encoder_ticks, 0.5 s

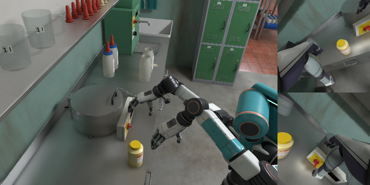R joints 27 92 25 126 -108 102 -120, 422 -435 208, 18 -10 -98, 82 -54 20, 93, tips 15 -9 122, 21 103 119, 4 105 123, -12 105 120, -28 101 99. L joints 128 3 -73 84 87 -91 56, 475 -171 257, -3 2 -100, -88 48 4, 93, tips 15 10 122, 21 -103 119, 4 -105 123, -13 -106 119, -28 -102 98. Torso joints 250. Camera 975 303 993, -48 -66 -58, -82 57 3
2360,3099,2327,3484,815,3205,679,93,15,-9,122,21,103,119,4,105,123,-12,105,120,-28,101,99,3503,2077,1220,3000,3040,1012,2681,93,15,10,122,21,-103,119,4,-105,123,-13,-106,119,-28,-102,98,250

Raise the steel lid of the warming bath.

2180,2804,2754,3539,653,3349,345,93,15,-10,122,21,103,119,4,105,123,-12,106,119,-28,100,99,3508,1952,1120,2796,3157,1194,2407,93,15,10,122,21,-103,119,4,-105,123,-13,-106,119,-28,-102,98,250
